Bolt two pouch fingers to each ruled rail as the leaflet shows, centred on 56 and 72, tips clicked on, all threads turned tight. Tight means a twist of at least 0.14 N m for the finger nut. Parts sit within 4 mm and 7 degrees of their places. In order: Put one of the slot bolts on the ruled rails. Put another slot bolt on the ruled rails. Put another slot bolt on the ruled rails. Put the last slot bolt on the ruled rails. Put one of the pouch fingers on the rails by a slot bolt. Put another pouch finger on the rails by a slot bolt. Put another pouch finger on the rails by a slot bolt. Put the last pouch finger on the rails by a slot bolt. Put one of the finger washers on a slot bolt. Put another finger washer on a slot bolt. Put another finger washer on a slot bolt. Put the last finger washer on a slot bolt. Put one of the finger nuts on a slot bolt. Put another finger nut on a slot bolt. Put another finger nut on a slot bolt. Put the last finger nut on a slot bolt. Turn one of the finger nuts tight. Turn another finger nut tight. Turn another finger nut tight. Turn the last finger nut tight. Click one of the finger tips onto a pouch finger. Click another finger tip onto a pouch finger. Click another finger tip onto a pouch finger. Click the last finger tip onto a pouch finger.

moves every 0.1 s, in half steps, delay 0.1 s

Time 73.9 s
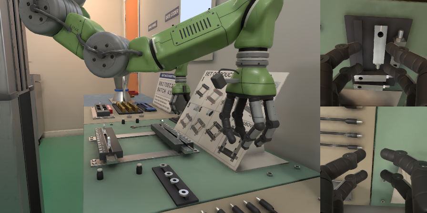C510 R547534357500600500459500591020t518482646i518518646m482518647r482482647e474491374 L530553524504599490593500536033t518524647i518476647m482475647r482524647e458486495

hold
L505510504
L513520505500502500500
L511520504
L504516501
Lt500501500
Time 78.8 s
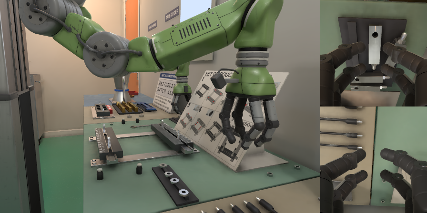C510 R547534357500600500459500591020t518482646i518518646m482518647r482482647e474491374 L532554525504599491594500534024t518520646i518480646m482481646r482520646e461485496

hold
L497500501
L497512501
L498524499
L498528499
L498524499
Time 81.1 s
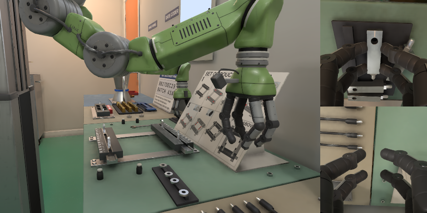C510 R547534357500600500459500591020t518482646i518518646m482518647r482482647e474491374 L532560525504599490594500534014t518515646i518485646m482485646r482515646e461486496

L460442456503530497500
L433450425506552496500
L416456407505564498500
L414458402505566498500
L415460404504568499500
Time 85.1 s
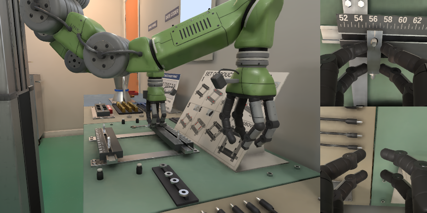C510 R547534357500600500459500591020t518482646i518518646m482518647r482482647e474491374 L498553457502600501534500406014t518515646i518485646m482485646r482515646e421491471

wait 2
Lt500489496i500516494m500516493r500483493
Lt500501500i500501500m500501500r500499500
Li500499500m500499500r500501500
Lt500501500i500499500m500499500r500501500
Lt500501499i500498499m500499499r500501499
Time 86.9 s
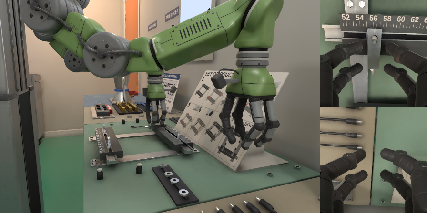C510 R547534357500600500459500591020t518482646i518518646m482518647r482482647e474491374 L498549458502600501534500406032t518524647i518476646m482475646r482524647e421491471

L503452503500458500500
L507474505499440502500
L509494505497430501500
L510500508498426499500
L509500510500428500500
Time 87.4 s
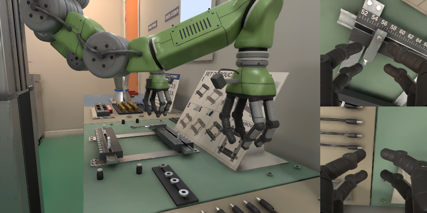C510 R547534357500600500459500591020t518482646i518518646m482518647r482482647e474491374 L499541458501600500569499428032t518524647i518476646m482475646r482524647e423489471

L511498510500428500500
L511498510500426500500
L513498511498426499500
L514498514498426499500
L513498517500426500500
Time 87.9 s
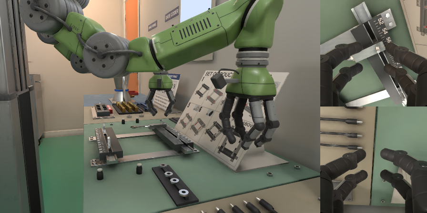C510 R547534357500600500459500591020t518482646i518518646m482518647r482482647e474491373 L503541461501600500600499493032t518524647i518476646m482475646r482524647e427492471

L510500519500428500500
L510500519500428500500
L512498519501426498500
L512498521499426497500
L509500522498426499500
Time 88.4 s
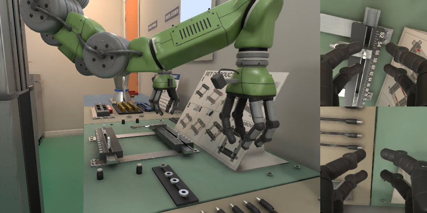C510 R547534357500600500459500591020t518482646i518518646m482518647r482482647e474491374 L507541466501600501583499556032t518524647i518476646m482475646r482524647e431494471

L508498524500426500500
L508498524500428500500
L506498525500428500500
L506498525498426499500
L503500527498426499500
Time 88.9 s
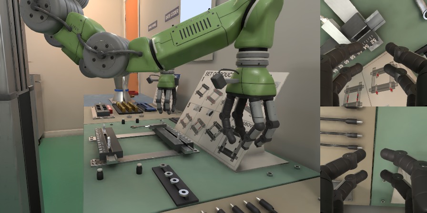C510 R547534357500600500459500591020t518482646i518518646m482518647r482482647e474491374 L509541472501600501530499595032t518524647i518476646m482475646r482524647e434496472

L501500526500426500500
L500498525500428500500
L500498525500428500500
L497500527500426500500
L497498527500426500500
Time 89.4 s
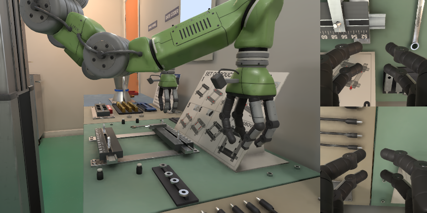C510 R547534357500600500459500591020t518482646i518518646m482518647r482482647e474491374 L510541478501600500471500596032t518524647i518476646m482475646r482524647e435498474

L496498524500426500500
L494500523500426500500
L494500523500428500500
L495500526500428500500
L498500529500426500500
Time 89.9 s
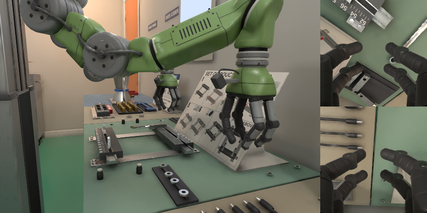C510 R547534357500600500459500591020t518482646i518518646m482518647r482482647e474491374 L509541485500600500414500551032t518524647i518476646m482475646r482524647e436500475

L504504536500426500500
L516508544500426500500
L536514559500438500500
L558522576500456500500
L573526587501476498500
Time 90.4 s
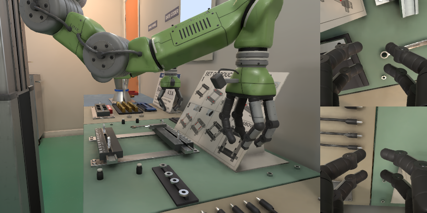C510 R547534357500600500459500591020t518482646i518518646m482518647r482482647e474491374 L513543495500600500400500496032t518524647i518476646m482475646r482524647e441501479

L581528590501490498500
L581526588
L579524583
L566520570
L548514551
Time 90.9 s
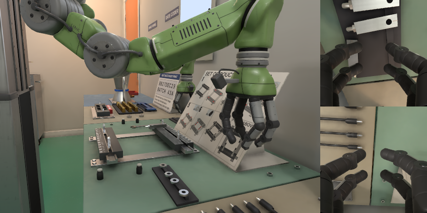C510 R547534357500600500459500591020t518482646i518518646m482518647r482482647e474492374 L536551519499600499401499484032t518524647i518476646m482475646r482524647e462492491

L527508531
L511502512
hold
L498498499
hold
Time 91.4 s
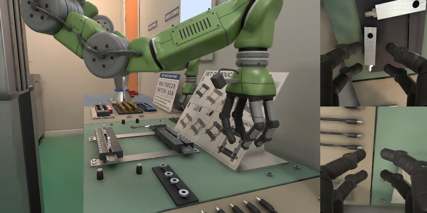C510 R547534357500600500459500591020t518482646i518518646m482518647r482482647e474492374 L541553525500600500401500484032t518524647i518476646m482475646r482524647e470484496

hold
L504512501510500501500t500497500i500502500m500502500r500497500
L508526501520500503500t500497499i500503499m500504499r500496499
L507532498516500502500t500489497i500514496m500514496r500486496
L501528498t500498500i500502500m500503500r500498500
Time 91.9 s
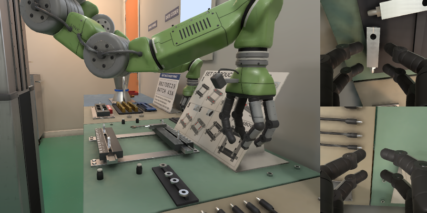C510 R547534358500600500459500591020t518482646i518518646m482518647r482482647e474492374 L543556526499600507401500484029t518522647i518477646m482477646r482522646e471484494

L498516499503500499500t500493498i500509498m500509498r500491497
Lt500504501i500495502m500495502r500505502
Lt500504501i500495502m500496502
Lm500495502r500505502
Li500498501m500498501r500502501
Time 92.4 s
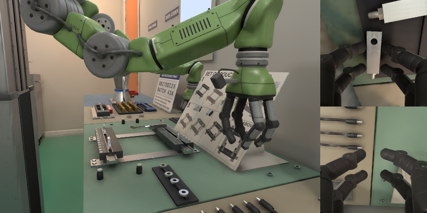C510 R547534357500600500459500591020t518482646i518518646m482518647r482482647e474492374 L543560525499599510401500484024t518520646i518480646m482480646r482520646e472484493

Lt500498500i500503500m500503500r500498500
Lt500495500i500505500m500506500r500495500
Li500506500r500495500
Lt500495500i500505500m500506500r500495500
Lt500499500i500501500m500502500r500499500
Lt500492497i500513495m500513495r500487495
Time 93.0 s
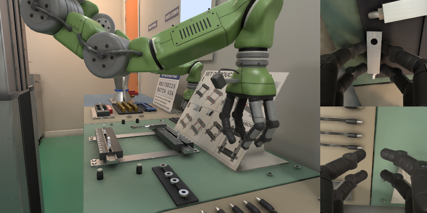C510 R547534357500600500459500591020t518482646i518518646m482518647r482482647e474492374 L543560525499599510401500484017t518517647i518483647m482484648r482517647e472484493

Lt500484492i500525488m500525487r500475488
Lt500478488i500532482m500533481r500468482
Lt500478489i500531483m500531482r500469483
Lt500479490m500531483
L496494501
L496472499
L490448492499504502500
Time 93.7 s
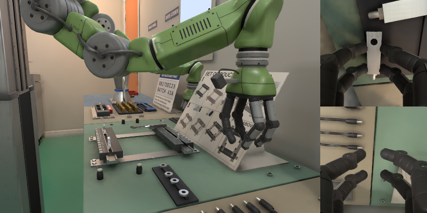C510 R547534357500600500459500591020t518482646i518518646m482518647r482482647e474492374 L543559525499599510401500484014t518515646i518485646m482486646r482515646e472484493

L469434472497518501500
L442436448497532503500
L423452430496540505500
L417470422496542505500
L414488419496542505500
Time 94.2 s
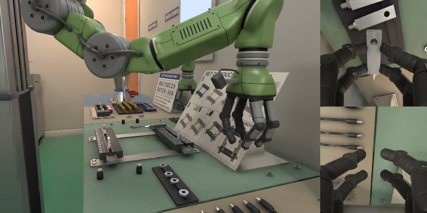C510 R547534357500600500459500591020t518482646i518518646m482518647r482482647e474491374 L533545516500600509400499504014t518515646i518485646m482486646r482515646e460493487

L413498416496540505500
L413502416496540505500
L413502416496542505500
L413502416496542505500
L411502416494542504500
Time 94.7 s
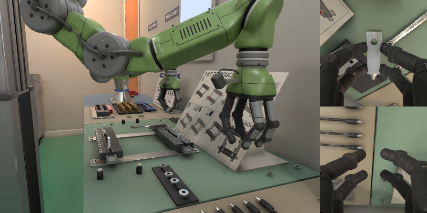C510 R547534357500600500459500591020t518482646i518518646m482518647r482482647e474491374 L511544495500600507408498540014t518515646i518485646m482486646r482515646e438502477

L411502416494542504500
L411502416495542502500
L411502416497542503500
L411502416497542503500
L410502413495542502500
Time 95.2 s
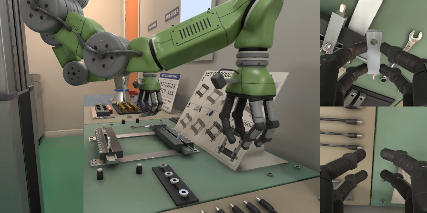C510 R547534357500600500459500591020t518482646i518518646m482518647r482482647e474491374 L489544472501600504429498571014t518515646i518485646m482486646r482515646e415504473

L409502415495542502500
L412502418495540502500
L420502425495536502500
L438502442497528501500
L455502459497520501500
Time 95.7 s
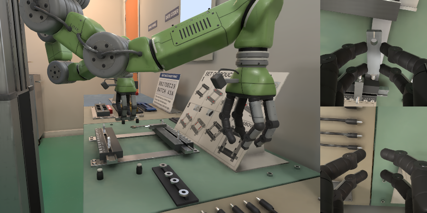C510 R547534357500600500459500591020t518482646i518518646m482518647r482482647e474491374 L467544451501600501459499591014t518515646i518485646m482486646r482515646e399503479

L476502479
L490500492
hold
hold
hold
hold
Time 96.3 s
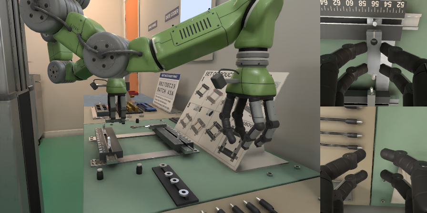C510 R547534357500600500459500591020t518482646i518518646m482518647r482482647e474491374 L462544445500600500467500594014t518515646i518485646m482486646r482515646e398503482

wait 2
L500500500
hold
L497500501
hold
L494500500
L479498495499502497500
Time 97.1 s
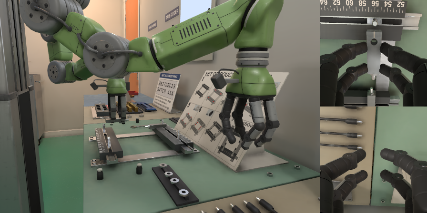C510 R547534357500600500459500591020t518482646i518518646m482518647r482482647e474491374 L462544445500600500467500594014t518515646i518485646m482486646r482515646e398503482

L464496489499504497500
L469496491
L484498497500502500500
hold
hold
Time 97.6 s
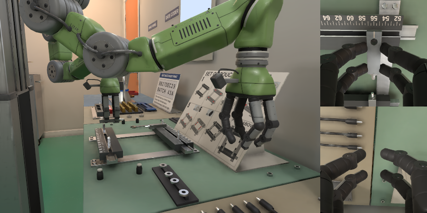C510 R547534357500600500459500591020t518482646i518518646m482518647r482482647e474491373 L456544444501600500469501595014t518515646i518485646m482486646r482515646e395502486

hold
hold
L498504499
L498510499
L498516499
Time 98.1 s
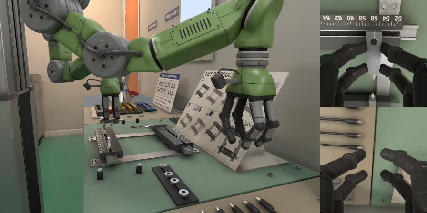C510 R547534357500600500459500591020t518482646i518518646m482518647r482482647e474491374 L457544444501600500469501595014t518515646i518485646m482486646r482515646e395503486

L500520500
L500524500
L501524498
L498520499
L497516501
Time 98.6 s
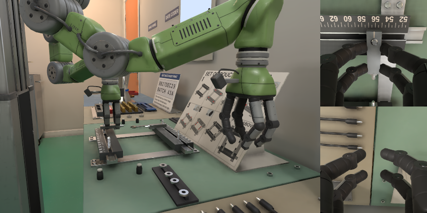C510 R547534357500600500459500591020t518482646i518518646m482518647r482482647e474491374 L457551443501600500469501595014t518515646i518485646m482486646r482515646e395504486

L497508501
hold
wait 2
Lt500489496i500517493m500516493r500484494
Lt500499500i500501500m500501500r500499500
Lt500501500i500499500m500499500r500501500
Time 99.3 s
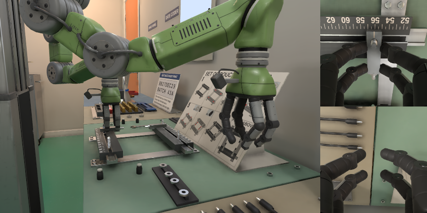C510 R547534357500600500459500591020t518482646i518518646m482518647r482482647e474491374 L457552443501600500469501595014t518515646i518485646m482486646r482515646e394504487

Lt500501500i500499500m500499500r500501500
Lt500502499i500499499m500499499r500501499
Lt500502499i500498499m500498499r500502499
Lt500507500i500492500m500492500r500507500
Li500493500
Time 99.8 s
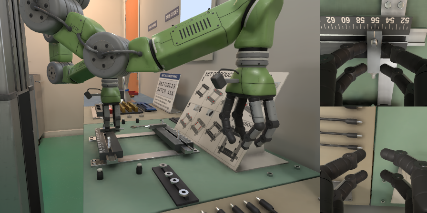C510 R547534357500600500459500591020t518482646i518518646m482518647r482482647e474491374 L457552443501600500469501595020t518518646i518482646m482483646r482518646e394504487

Lt500504501
Li500498500m500498500
hold
hold
L498488499
L498470499
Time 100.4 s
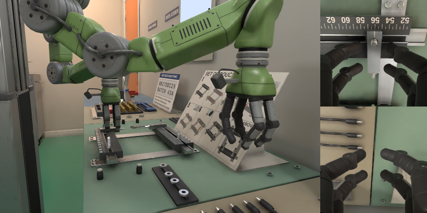C510 R547534357500600500459500591020t518482646i518518646m482518647r482482647e474491374 L457552443501600500469501595032t518524647i518476646m482476646r482524646e394504487

L509454510
L526446528
L548456549
L573480570500498500500
L588498586
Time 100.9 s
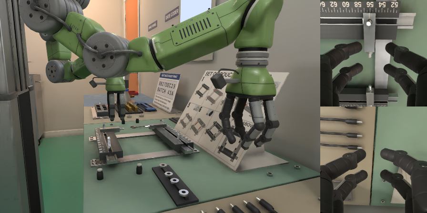C510 R547534357500600500459500591020t518482646i518518646m482518647r482482647e474491374 L462542448501600499469501595032t518524647i518476646m482476646r482524646e396502482

L593502590503498499500
L593502590503498499500
L593504592503498499500
L593504592503498499500
L593502592503498499500
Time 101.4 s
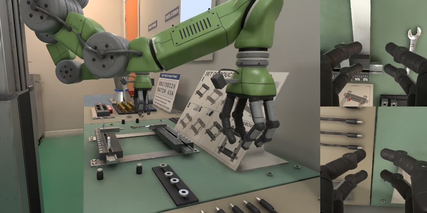C510 R547534357500600500459500591020t518482646i518518646m482518647r482482647e474491374 L484542469500600499467501594032t518524647i518476646m482476646r482524646e413502473

L593502590503496499500
L593502590
L596506587
L598512581503498499500
L601520569
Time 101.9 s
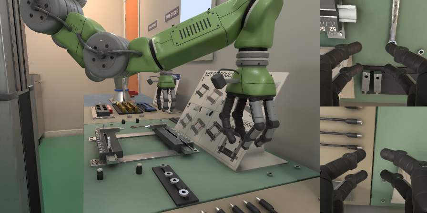C510 R547534357500600500459500591020t518482646i518518646m482518647r482482647e474492374 L511543495499600499465501594032t518524647i518476646m482476646r482524646e438500478

L601530551501498496500
L589534531501498496500
L567530513
L542520502
L518510496
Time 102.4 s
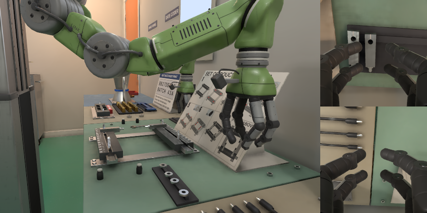C510 R547534358500600500459500591020t518482646i518518646m482518647r482482647e474492374 L534551507499600500463500593032t518524647i518476646m482476646r482525646e461492486

hold
hold
hold
hold
L493508513500498500500
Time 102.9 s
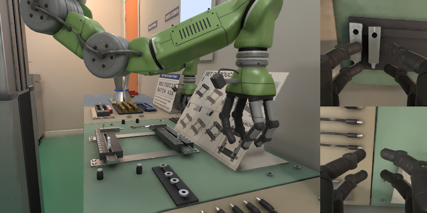C510 R547534357500600500459500591020t518482646i518518646m482518647r482482647e474492374 L537552507500600500463500593032t518524647i518476646m482476646r482525646e462491486

L489518524
L487522525
L490518518
L492514510
L497510503
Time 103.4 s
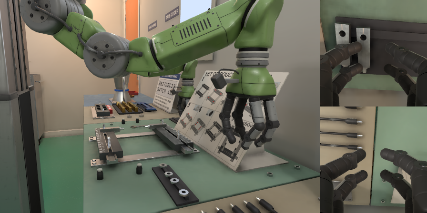C510 R547534357500600500459500591020t518482646i518518646m482518647r482482647e474491373 L535556511500600500462500593032t518524647i518476646m482476646r482525646e461492488

L498508499
hold
L494506506i500499501m500499501
L492506512
L491506514
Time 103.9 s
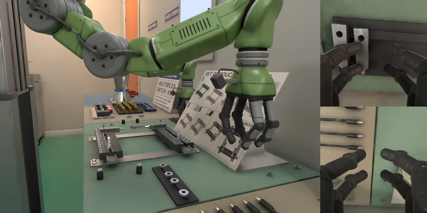C510 R547534357500600500459500591020t518482646i518518646m482518647r482482647e474491373 L535557512501600500463501593032t518524647i518476646m482476646r482525646e461492488

L491508514i500500501
hold
L492506504
L494496498i500502501
L499486491i500503500m500501500
